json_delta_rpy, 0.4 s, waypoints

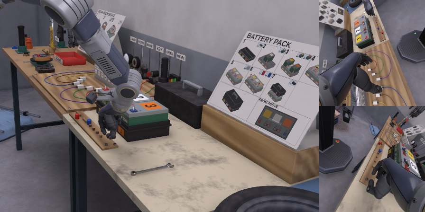R 364 -316 36, -1 0 -100, 2 100 0, 7, tips 17 31 106, 18 63 108, 6 43 74, -10 40 66, -22 39 59. L 420 269 251, -7 25 -97, -25 93 26, 85, tips 15 3 124, 21 -97 125, 4 -97 125, -12 -98 122, -27 -94 107. Base. Camera -90 -1344 534, 50 80 -32, 86 -51 6

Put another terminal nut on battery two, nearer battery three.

{"right": {"position": {"x": 1.0, "y": 2.6, "z": -33.4}, "rotation": {"roll": 0.2, "pitch": -0.6, "yaw": 0.6}, "grip": 0.08, "thumb": {"thumb_x": 0.1, "thumb_y": -0.1, "thumb_z": 0.0}, "index": {"index_x": -0.3, "index_y": -1.0, "index_z": 0.1}, "middle": {"middle_x": 0.0, "middle_y": 0.4, "middle_z": -0.1}, "ring": {"ring_x": 0.0, "ring_y": 0.0, "ring_z": 0.1}, "little": {"little_x": 0.2, "little_y": 0.3, "little_z": -0.2}}, "left": {"position": {"x": -0.4, "y": 0.2, "z": 0.4}, "rotation": {"roll": -0.1, "pitch": 0.0, "yaw": 0.0}, "grip": 0.89, "thumb": {"thumb_x": 0.0, "thumb_y": 0.4, "thumb_z": -0.7}, "index": {"index_x": 0.1, "index_y": -0.2, "index_z": 0.0}, "middle": {"middle_x": 0.0, "middle_y": -0.1, "middle_z": -0.4}, "ring": {"ring_x": 0.0, "ring_y": -0.2, "ring_z": 0.0}, "little": {"little_x": -0.7, "little_y": -3.0, "little_z": -1.4}}, "base": {"forward": 0.0, "left": -0.1, "turn_left": 0.0}}
